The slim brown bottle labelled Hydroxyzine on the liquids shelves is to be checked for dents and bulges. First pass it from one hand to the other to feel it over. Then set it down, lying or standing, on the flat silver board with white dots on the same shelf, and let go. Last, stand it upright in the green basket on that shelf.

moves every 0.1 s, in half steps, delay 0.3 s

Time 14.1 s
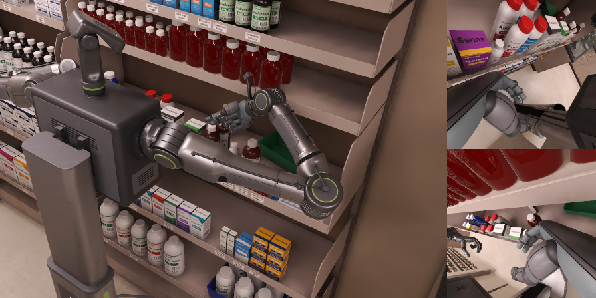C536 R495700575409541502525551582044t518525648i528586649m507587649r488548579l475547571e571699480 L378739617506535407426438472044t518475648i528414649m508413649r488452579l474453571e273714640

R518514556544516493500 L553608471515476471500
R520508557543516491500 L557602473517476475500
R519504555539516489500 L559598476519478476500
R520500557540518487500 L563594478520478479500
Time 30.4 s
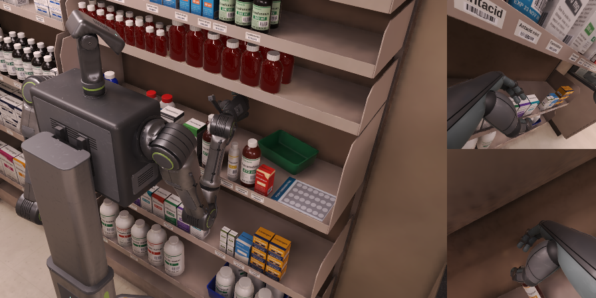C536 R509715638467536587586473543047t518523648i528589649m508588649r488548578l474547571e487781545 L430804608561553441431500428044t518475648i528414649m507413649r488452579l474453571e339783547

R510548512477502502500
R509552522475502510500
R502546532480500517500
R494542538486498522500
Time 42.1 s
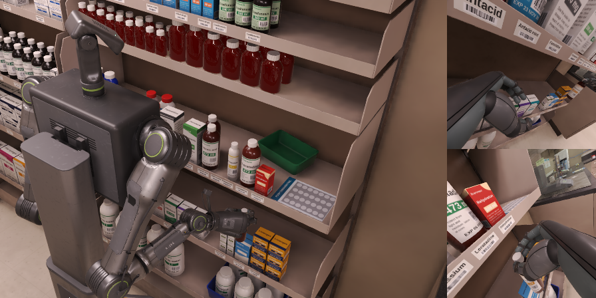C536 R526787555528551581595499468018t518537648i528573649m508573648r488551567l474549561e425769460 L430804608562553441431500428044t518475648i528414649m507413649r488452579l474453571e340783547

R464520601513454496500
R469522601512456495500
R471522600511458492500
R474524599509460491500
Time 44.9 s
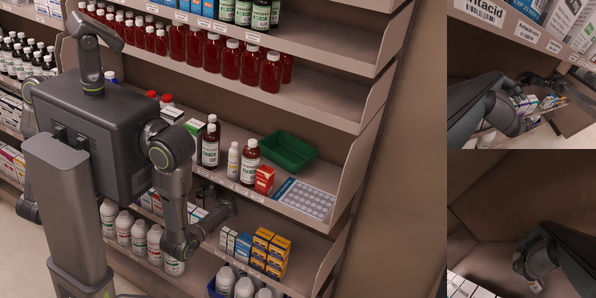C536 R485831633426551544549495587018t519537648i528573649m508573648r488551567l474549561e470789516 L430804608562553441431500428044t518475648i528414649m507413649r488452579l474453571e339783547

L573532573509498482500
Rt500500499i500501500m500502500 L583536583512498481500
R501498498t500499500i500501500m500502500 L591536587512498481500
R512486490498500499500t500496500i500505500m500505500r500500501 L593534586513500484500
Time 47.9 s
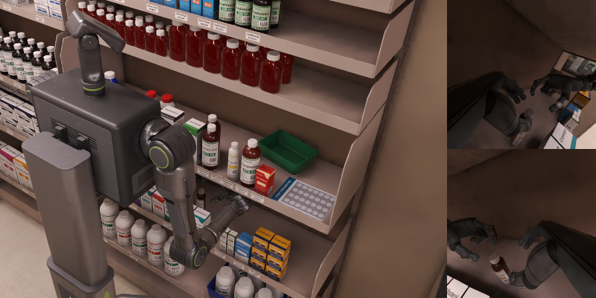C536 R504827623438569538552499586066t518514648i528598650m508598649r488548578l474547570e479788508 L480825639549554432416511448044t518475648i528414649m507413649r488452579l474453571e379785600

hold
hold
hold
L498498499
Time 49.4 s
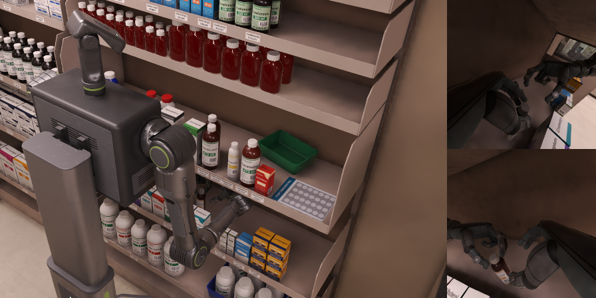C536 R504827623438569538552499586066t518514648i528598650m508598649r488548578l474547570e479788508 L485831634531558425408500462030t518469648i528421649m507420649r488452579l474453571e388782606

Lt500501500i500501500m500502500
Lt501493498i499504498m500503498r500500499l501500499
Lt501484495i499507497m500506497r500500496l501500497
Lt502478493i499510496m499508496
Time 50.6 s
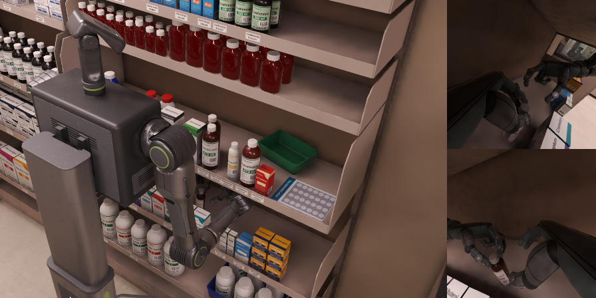C536 R504827623438569538552499586066t518514648i528598650m508598649r488548578l474547570e479788508 L485831634531558425408500462019t518464647i528428649m507427649r488452572l475452565e388782606

L502484501498500495500r499499497
L505468503499502488500l500499499
L509448505498502481500
L511438505497504479500m500508497r500498499
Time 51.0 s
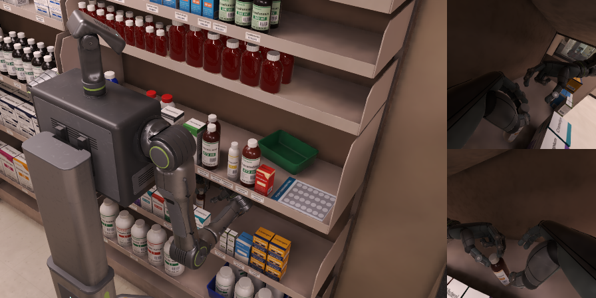C536 R504827623438569538552499586066t518514648i528598650m508598649r488548578l474547570e479788508 L485831634531558425408500462019t518464647i528428649m507427649r489451568l474451561e388782606

L509440505497502480500
L507450504497502485500
R498500499 L504468502
hold
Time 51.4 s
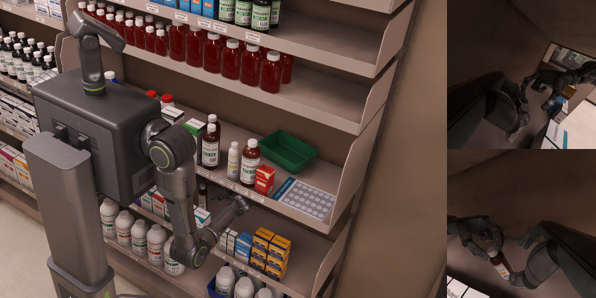C536 R504827623438569538552499586066t518514648i528598650m508598649r488548578l474547570e479788508 L486823635536554424408509463019t518464647i528428649m508427648r488450567l474451561e387782607

hold
hold
hold
R489504512499498497500
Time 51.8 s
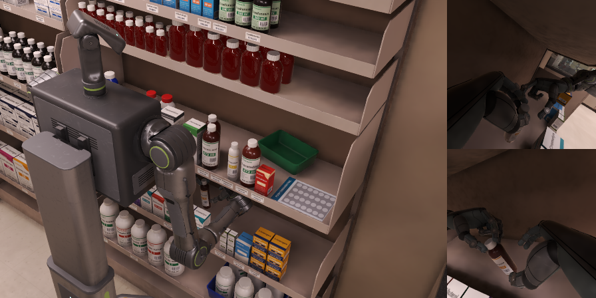C536 R504827623438569538552499586066t518514648i528598650m508598649r488548578l474547570e479788508 L488818635538551423408513463019t518464647i528428649m508427648r488449567l474451561e388781607

R481510524497496496500
R467518535496492494500
R459520535495488493500
R451524534493486492500
R453522530492486494500 L498496499
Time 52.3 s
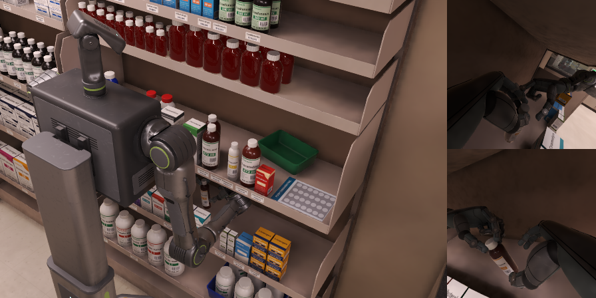C536 R502829625438570536550499586066t518514648i528598650m508598649r488548578l474547570e479788510 L488818635538551423408513463019t518464647i528428649m508427648r488449567l474451561e388781607

R457520523494488495500
R464516518496490495500
R477508511497492496500
hold
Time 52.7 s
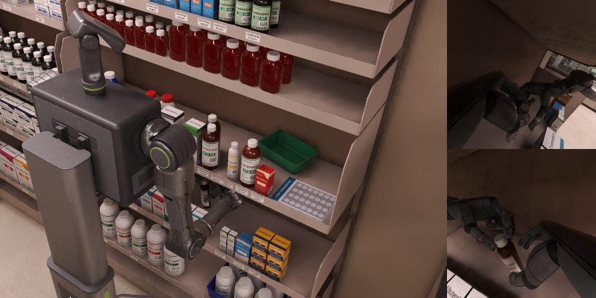C536 R495833630439573529544501590066t518514648i528598650m508598649r488548578l474547570e475788518 L487818635538551423408513463019t518464647i528428649m508427648r488449567l474450561e388781607

hold
hold
Rt500502500i500499500m500498500
Rt500505500i500496500m500495500
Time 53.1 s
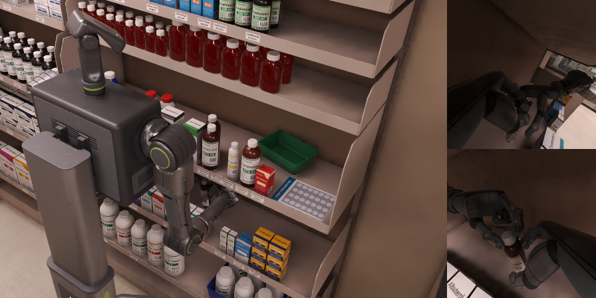C536 R491835632439575525540502592066t518514648i528598650m508598649r488548578l474547570e472788521 L487818635538551423408513463019t518464647i528428649m508427648r488449567l474451561e388781607

Rm500495500
Rt500504500i500495500m500495500
Rt500504500i500494500m500495500
Rt500504500i500494500m500495500
Rt500504500i500494500m500495500
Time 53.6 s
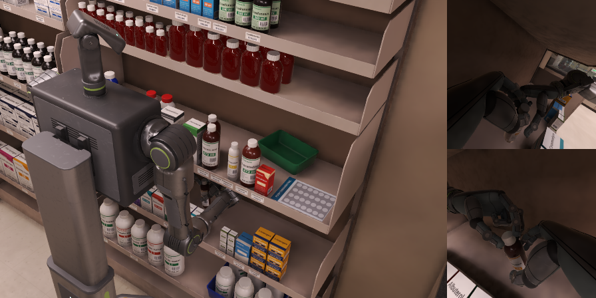C536 R491835632439575525540502592058t518518648i528594650m508593649r488548578l474547570e472788521 L488818635538551423408513463019t518464647i528428649m508427648r488449567l474450561e388781607

Rt500504500i500493500m500495500
Rt500504500i500493500m500495500
Rt500504500i500493500m500495500
Rt500505500i500493500m500495500
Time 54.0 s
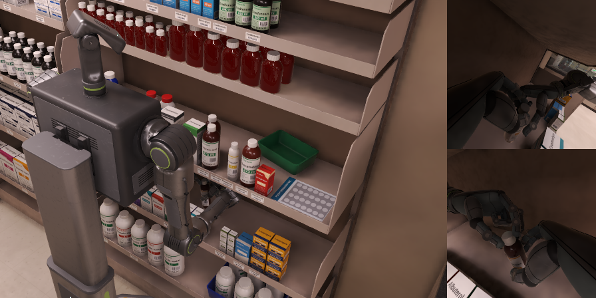C536 R491835632439575525540502592046t518522648i528587650m508587649r488548578l474547570e472788521 L488818635538551423408513463019t518464647i528428649m508427648r488449567l474451561e388781607

Rt499500500i500498499m500494500
Rm500498500
Rt500509498i500493498m500497498r500500499
Rt501518496i499490498m499495497r500500496l501500497
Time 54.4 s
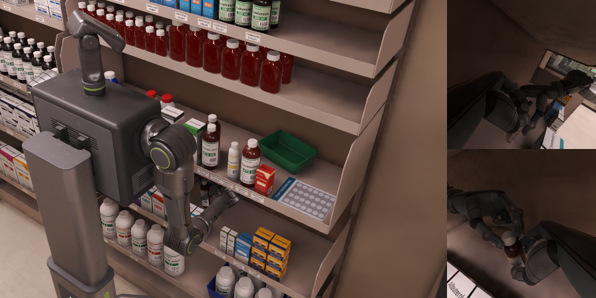C536 R491835632439575525540502592037t518525648i528581650m508581650r488548578l474547570e473788521 L488818635538551423408513463019t518464647i528428649m508428648r488449567l474451561e388781607

Rt502523494i499487497m499491496
Rt502522495r500500496l501501497
Rr500500497l501501497
Rr500500497
Rr500500497l500500497
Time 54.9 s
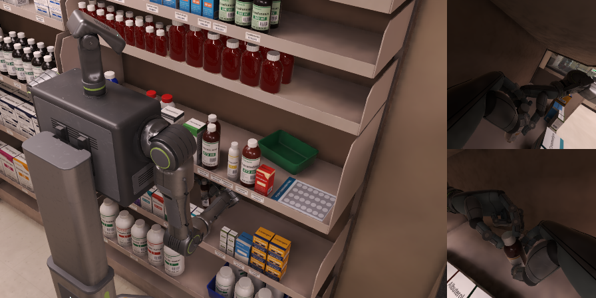C536 R491835632439575525540502592035t518527648i529579649m507580649r488548575l475547568e473788521 L488818635538551423408513463019t518464647i528428649m508428648r488449567l474451561e388781607

Rr500501497l500500497
hold
Rr499501497l500501497
L498498499t500490498i499506499m499503499
Lt499500500i500501500m500501500
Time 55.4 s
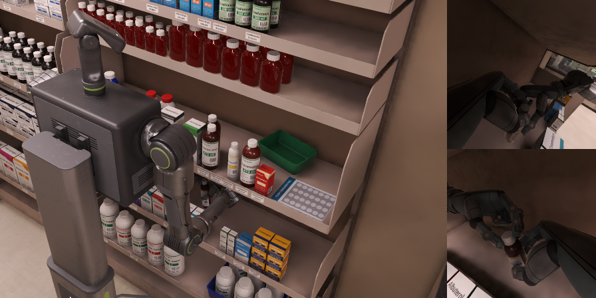C536 R491835632439575525540502592034t518527648i529579649m507579648r489548570l475548563e472788521 L488818635538551423408513463018t518464647i528428649m508428648r488449567l474450561e388781607

Rr500502498l500501499 Lt500501500i500499500m500499500
hold
Lt500500499i500499500m500498500
Li500499500m500498500
Lt500504500i500495500m500495500r500500501
Lt500509500i500489499m500490500r500503503l500501502
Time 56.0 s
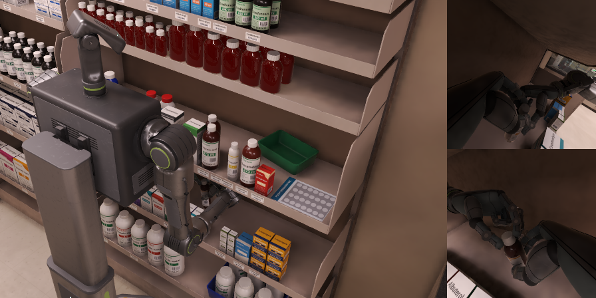C536 R491835632439575525540502592034t517527648i529579649m507580648r488551567l474550560e472788521 L488818635538551423408513463022t518466648i528427650m508427648r488449567l474451561e388781607

Lt500511501i500488500m500489501r500502507l501502506
Lt500507501i500492500r500501505l500502505
Lt500502500m500496500r500501503l501503504
Rt504521495i498487497 Lt500499500r500500502l501502504
L494498504499496497500t500498500r500500502
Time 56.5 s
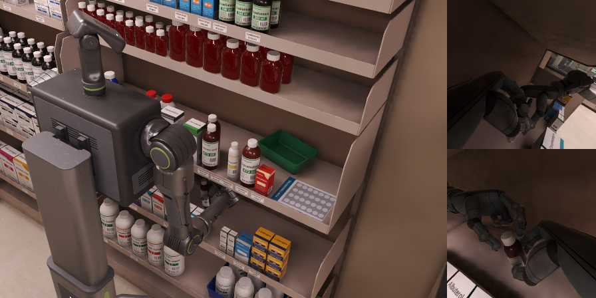C536 R491835632439575525540502592034t517527648i529579649m507580648r488551567l474550560e472788521 L488818635538551423408513463039t518474648i528417649m508417649r488451570l474452563e388781608

L486496513498490495500r500500502
L472494528498480490500r500500502l500499502
L459490540497470487500r500500502
R502494492502504501500 L444490548498462486500r500500502
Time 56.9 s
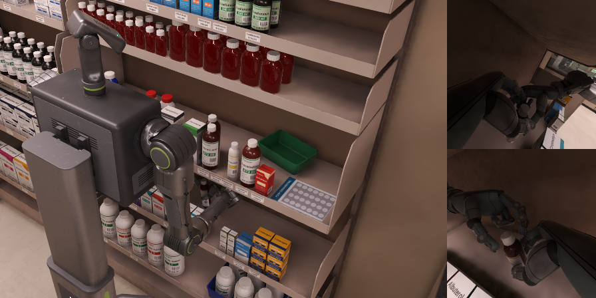C536 R491835632439575525540502592034t518527648i529579650m507579648r488551567l474550560e472788521 L487818636539550423408513462044t518476648i528414649m508413649r488452575l475455569e387781607

R509490482504512500500 L430486550497458485500r500500502
R517482466508522502500 L414486537497458487500
R527474451511530501500 L398488515497462489500
R534466439515538501500 L388492486497468492500
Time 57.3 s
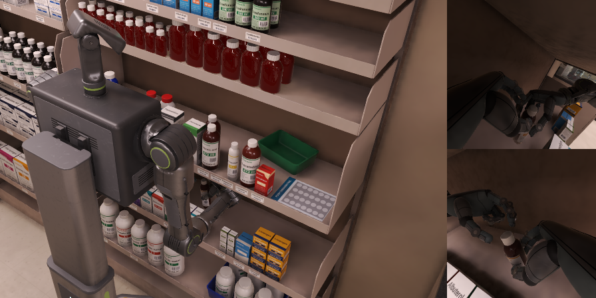C536 R491835632439575526541502591034t518527648i529579650m507579648r488551567l474550560e472788521 L481816643555547430417519447044t518475648i528414649m508413649r488452577l475454571e380784604

R538460430515542501500 L382496458497476496500
R538458425517546502500 L386496437497482501500
R538456421515548501500 L391492424496490507500
R536452417514548503500 L398486419495496511500
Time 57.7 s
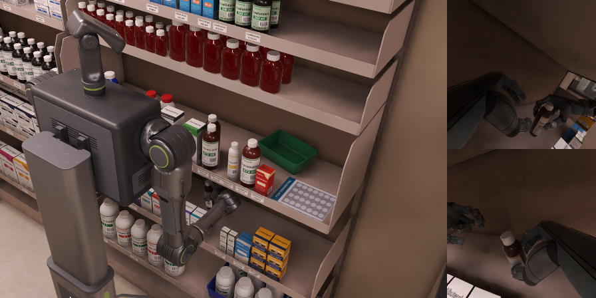C536 R497830625444572541556496583034t518527648i529579650m507579648r488551567l474550560e468789511 L466814646571542443431522431044t518475648i528414649m508413649r488452578l475454571e364788593

R535448414513548502500 L401480416494500517500
R533444409512548504500 L405474418494502520500
R531442404508550506500 L409470418495504522500
R530442396505550507500i497487496m500493498 L416470423495504522500
